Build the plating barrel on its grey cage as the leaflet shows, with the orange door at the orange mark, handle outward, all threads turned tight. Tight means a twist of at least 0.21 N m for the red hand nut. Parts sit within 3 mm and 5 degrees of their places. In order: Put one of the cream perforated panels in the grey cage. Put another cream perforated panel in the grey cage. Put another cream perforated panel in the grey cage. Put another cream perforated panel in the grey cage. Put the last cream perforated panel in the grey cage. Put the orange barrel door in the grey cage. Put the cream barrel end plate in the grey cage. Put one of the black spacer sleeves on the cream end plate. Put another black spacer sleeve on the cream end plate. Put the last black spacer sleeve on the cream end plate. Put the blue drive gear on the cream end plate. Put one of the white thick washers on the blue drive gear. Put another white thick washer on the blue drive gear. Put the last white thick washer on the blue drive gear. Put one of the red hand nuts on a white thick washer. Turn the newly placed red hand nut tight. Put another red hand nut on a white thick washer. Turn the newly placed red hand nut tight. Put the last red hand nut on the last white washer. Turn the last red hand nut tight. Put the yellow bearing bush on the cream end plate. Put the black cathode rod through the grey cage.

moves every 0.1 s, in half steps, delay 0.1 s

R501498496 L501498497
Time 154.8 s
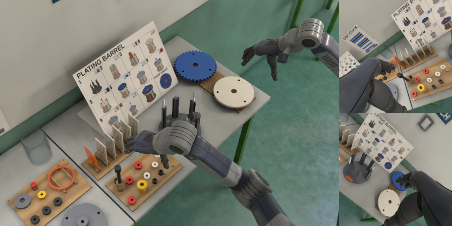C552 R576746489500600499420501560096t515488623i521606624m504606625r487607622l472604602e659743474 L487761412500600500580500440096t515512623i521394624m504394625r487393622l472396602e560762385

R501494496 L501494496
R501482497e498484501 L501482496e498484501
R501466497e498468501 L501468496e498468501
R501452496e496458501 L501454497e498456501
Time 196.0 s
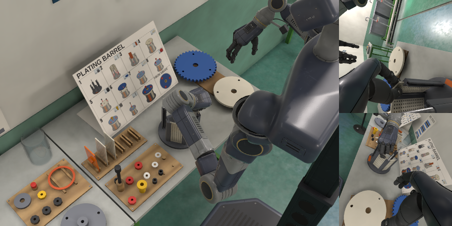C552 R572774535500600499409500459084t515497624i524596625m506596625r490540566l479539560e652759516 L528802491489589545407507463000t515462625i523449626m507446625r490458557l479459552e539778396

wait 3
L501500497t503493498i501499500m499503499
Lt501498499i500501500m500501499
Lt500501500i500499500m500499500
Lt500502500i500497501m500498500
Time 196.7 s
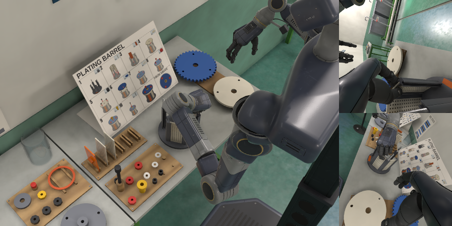C552 R572774535500600499409500459084t515497624i524596625m506596625r490540566l479539560e652759516 L528804491489588545407507463001t515463625i524448626m506446625r490458557l479459552e540779396

Lt500503500i500493501m500496500
Lt501504500m500495500
Lt501505499i499491499m500494500r500501504l500500503
Lt500502500i500491500l500501503
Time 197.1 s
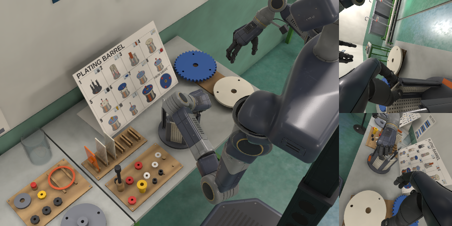C552 R572774535500600499409500459084t515497624i524596625m506596625r490540566l479539560e652759516 L528804491489588545407507463007t514466625i523446627m506442625r490458557l479459552e540779396

Lt500501500i500495499r500501503
Li501497499m500499501r500500502l500500502
L501494497r500500502l500500502
L501478497
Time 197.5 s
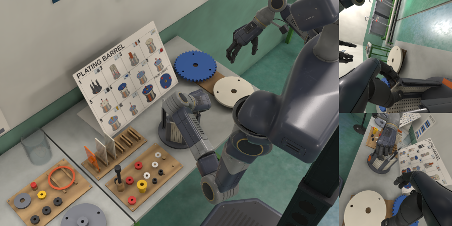C552 R572774535500600499409500459084t515497624i524596625m506596625r490540566l479539560e652759516 L528804491489588545407507463016t515469625i523439626m506438625r490459562l478460556e540779396

L497458497t500502500i500497500m500498500r500500502l500500502
L482446489500496500500i500498500r500500502e472494503
L465444482499490503500r500500502l500500502
L438466472499488503500
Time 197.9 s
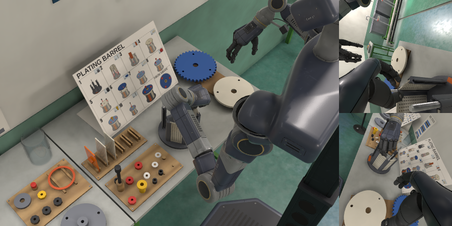C552 R572774535500600499409500459084t515497624i524596625m506596625r490540566l479539560e652759516 L525795490487588545408507461019t515470625i524436625m506436625r490459564l478460558e536778397

L416492463498486501500r500501501
L406504459498486501500r500501501l501501501
L406504459499486503500
L406502459499486503500
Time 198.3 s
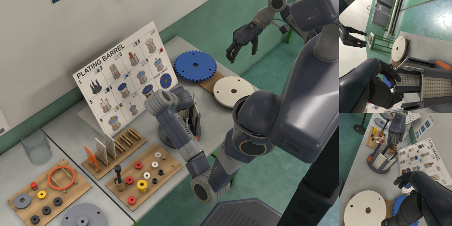C552 R572774535500600499409500459084t515497624i524596625m506596625r490540566l479539560e652759516 L509792484483589543412505453020t515471625i524436625m506436625r490460566l478460559e533777396

L406502459499486503500
L406504459499486503500
L406504459499486503500
L406502459499486503500
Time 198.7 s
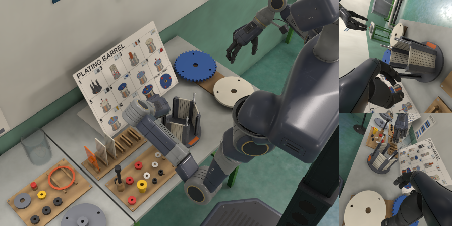C552 R572774535500600499409500459084t515497624i524596625m506596625r490540566l479539560e652759516 L486793474476589539418504443020t515471625i524436625m506436625r490460566l479461560e527775395

L406502459499486503500
L406502459497486503500
L407502461496486501500
L411502462498486501500
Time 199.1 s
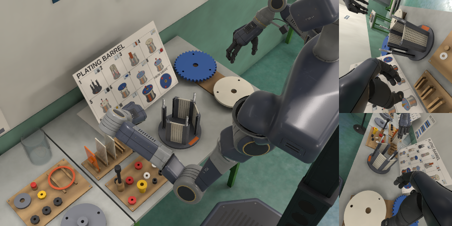C552 R571774534500600499409500459084t515497624i524596625m506596625r490540566l479539560e652759516 L465794465471589535424502435020t515471625i524436625m506436625r490460566l479461560e518771394

L421502465499488503500
L441500473499490503500
L460500482
L482500491
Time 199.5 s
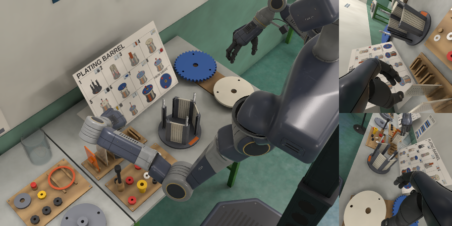C552 R571774534500600499409500459084t515497624i524596625m506596625r490540566l479539560e652759516 L449795458468589532430501429020t515471625i524436625m506436625r490460566l479461560e510766393

L497498497501498502500
hold
hold
hold
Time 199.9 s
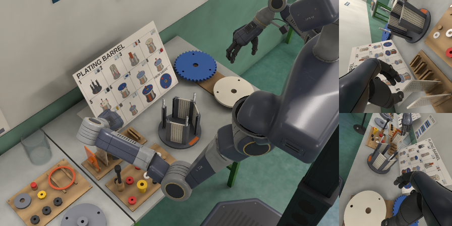C552 R571774534500600499409500459084t515497624i524596625m506596625r490540566l479539560e652759516 L447795458467589532431500428020t515471625i524436625m506436625r490460566l479461560e509766393

hold
hold
L500500500
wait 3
L503520497
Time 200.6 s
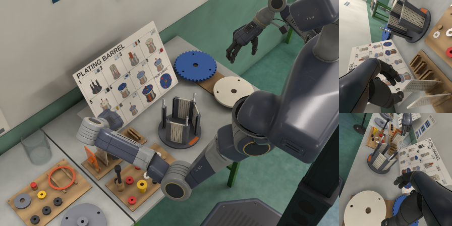C552 R571774534500600499409500459084t515497624i524596625m506596625r490540566l479539560e652759516 L447795458467589532431500428020t515471625i524436625m506436625r490460566l479461560e509765393

L503540497t500495500i500504500m500505500
R501500497 L503544497t500494500i500505500
L502534499498500501500i500505500m500506500
L502520499t500495500i500506500m500506500
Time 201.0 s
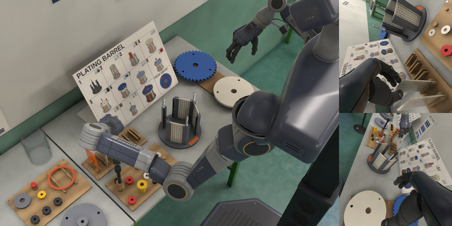C552 R571774534500600499409500459084t515497624i524596625m506596625r490540566l479539560e652759516 L447803458467589532431500428011t515466625i524440626m506440626r490460566l479461560e510767393

Lt500495500i500506500m500506500
Lt500495500i500506500m500506500
Lt500495500i500506500m500505500
L501496497t500496498i500502499m500502498
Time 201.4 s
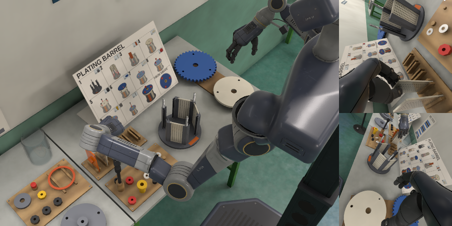C552 R571774534500600499409500459084t515497624i524596625m506596625r490540566l479539560e652759516 L447804458467589531431500428002t515463625i524446626m507446626r490460566l479461560e511767393

L502482499t501491496i499503498m499503497r500500497l500500498
L504464501500502500500i499503497l501500497e489494493
L519456506502506499500t501488497i499503498m500505499r500500497
L536456513502510499500t501489498i499504498m500505499r500500497l501499497
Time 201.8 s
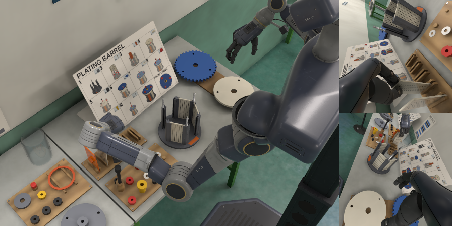C552 R571774534500600499409500459084t515497624i524596625m506596625r490540566l479539560e652759516 L448799458468589531430500429000t515462624i524447626m506446625r490460563l479461558e510766393

L558456523501516497500
L574456532503522495500i499506498m499506497r500500497l500500498
L582458536503524495500r500500497l500500498
L582458536503524497500
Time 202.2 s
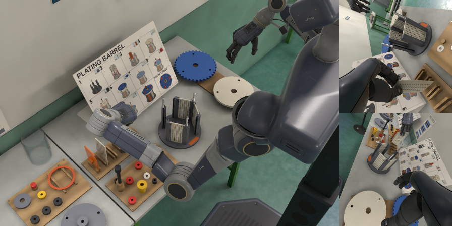C552 R571774534500600499409500459084t515497624i524596625m506596625r490540566l479539560e652759516 L461790465474589537421502439000t515461625i524446626m506446626r490460560l479460555e511767393

L581458534503522497500
L581458534503524495500r500499499l500499499
L581458534503524495500
L579458535503524495500
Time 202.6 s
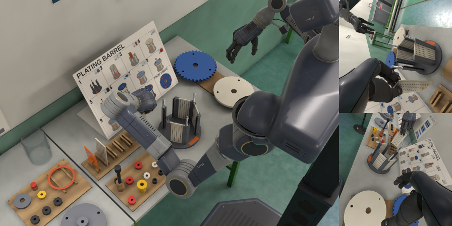C552 R571774534500600499409500459084t515497624i524596625m506596625r490540566l479539560e652759516 L479781473483589542411505454000t515461625i525447626m506446626r490460558l479460553e513769397

L576460532503522495500r499499499l500499499
L568462528503520495500
L551472521501514497500
L534482514501510497500
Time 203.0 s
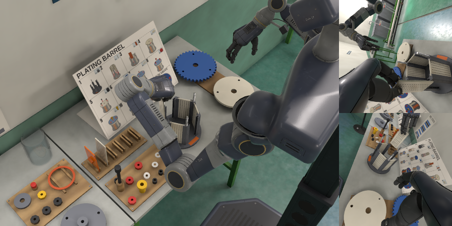C552 R571774534500600499409500459084t515497624i524596625m506596625r490540566l479539560e652759516 L495773480493589545406508468000t515461625i525447626m506446626r490459557l478459552e512768401

L517492507
L506496500
hold
hold
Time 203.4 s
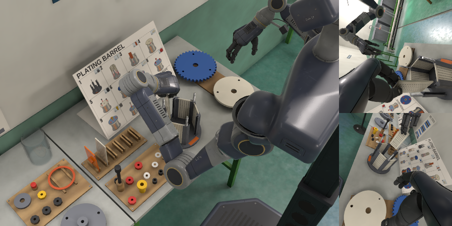C552 R571774534500600499409500459084t515497624i524596625m506596625r490540566l479539560e652759516 L499771482495589546405509471000t515461625i525447626m506446626r490459557l478458552e512767403

hold
hold
L500504500499500504500
L499508504499502509500
L499510504499502511500
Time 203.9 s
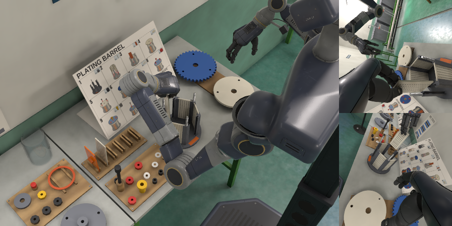C552 R571774534500600499409500459084t515497624i524596625m506596625r490540566l479539560e652759516 L498772482493589545404507471000t515461625i525447626m506446626r490459557l478458552e512767403

L499508504499500509500
L500508500
L501508497
L501508497
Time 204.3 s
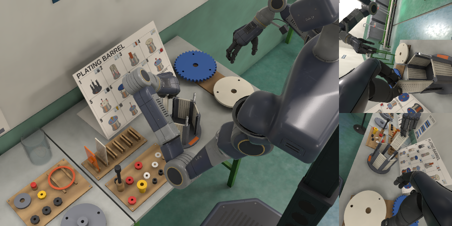C552 R572774534500600499409500459084t515497624i524596625m506596625r490540566l479539560e652759516 L498774483489589544404502472000t515461625i525447626m506446626r490459557l478458552e512767403

L501506497
L501504497
hold
hold
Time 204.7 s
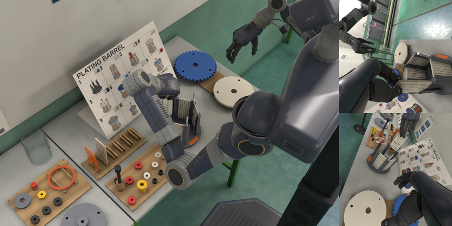C552 R571774534500600499409500459084t515497624i524596625m506596625r490540566l479539560e652759516 L498775483489589544404503472000t515461625i525447626m506446626r490459557l478458552e513768403

hold
L501520497
L501542497
L503558497501500502500
L501566496
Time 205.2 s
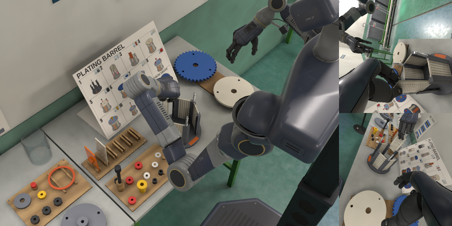C552 R571774534500600499409500459084t515497624i524596625m506596625r490540566l479539560e652759516 L498779483489589544404502472000t515461625i525447626m506446626r490459557l478458552e515769402

L501570496
L501568497t502490497i498506498m500505498r500499500e519508487
L503560497
L501550496
